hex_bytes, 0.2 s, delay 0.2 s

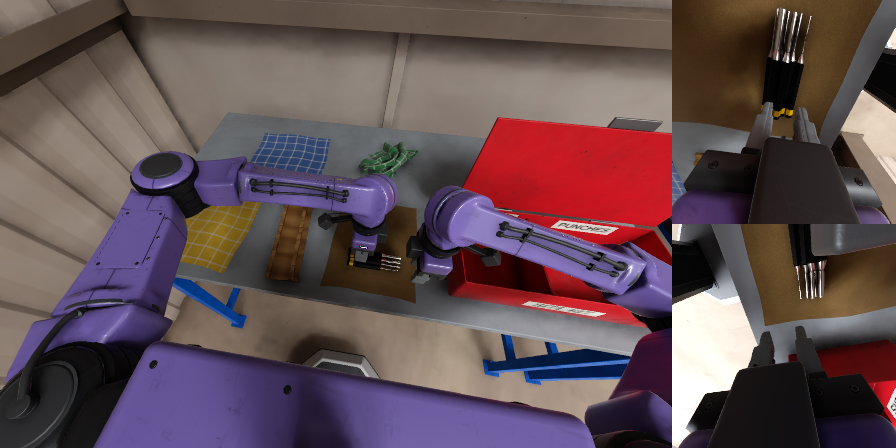R 183 500 212, 0 100 0, 18 0 98, 30. L 65 537 280, 0 100 0, -19 1 -98, 30. Base. Head 9 56. Camera 601, 0 83 56, 100 0 0

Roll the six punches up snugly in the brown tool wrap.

8507C38EB800800800ADE7858DA879800800800AF4800800800800800
